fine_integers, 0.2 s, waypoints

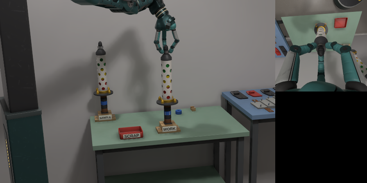R 590 326 396, 0 0 -100, -67 74 0, 29, tips 0 -22 152, 19 11 152, -20 12 152. Base. Camera -251 -1392 721, 36 90 -26, 92 -38 -4
59022,32557,39618,-11239,29322,3,2896,0,-2248,15230,1943,1122,15232,-2029,1171,15198,0,0,0

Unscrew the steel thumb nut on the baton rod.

58962,32602,39562,-16582,26669,9,850,0,-820,14569,171,94,14274,-323,195,14319,-2,0,-1
